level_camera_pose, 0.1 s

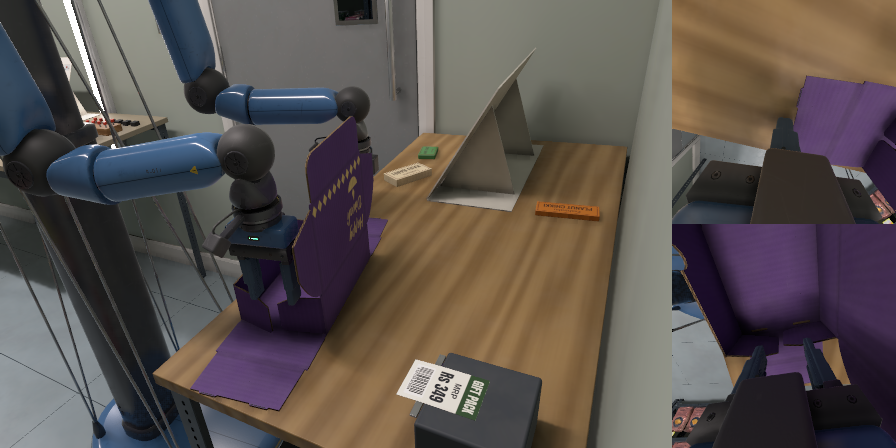R -138 433 613, 1 100 0, 94 -1 -35, 54. L 3 486 998, -1 100 -4, -36 -4 -93, 0. Base. Camera 513, -5 47 88, 99 10 0
R465608403501600500594499465054 L501622500499600496464496407000 B500500500

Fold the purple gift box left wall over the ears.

R465610404500600500594500465055 L501625499499600496464496407000
